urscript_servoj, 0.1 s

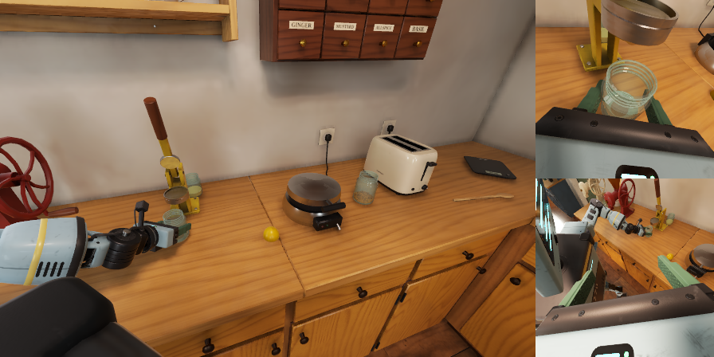R joints 115 33 -39 95 -49 90 -9, 313 -87 1482, -11 82 -56, 99 14 1, 110. L joints 94 92 -119 112 -16 -32 -71, 454 546 966, 87 19 -45, 21 -98 0, 65. Torso joints 504. Camera 111 41 1454, 77 39 -51, 46 -89 0
servoj([2.0092, 0.5840, -0.6847, 1.6650, -0.8514, 1.5648, -0.1626]) # right
rq_move(0) # right
servoj([1.6405, 1.6076, -2.0697, 1.9609, -0.2741, -0.5655, -1.2320]) # left
rq_move(104) # left
set_torso([0.504])

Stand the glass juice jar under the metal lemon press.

servoj([1.6336, 1.5312, -2.0483, 1.8555, -0.2467, -0.5296, -1.2177]) # left
rq_move(127) # left
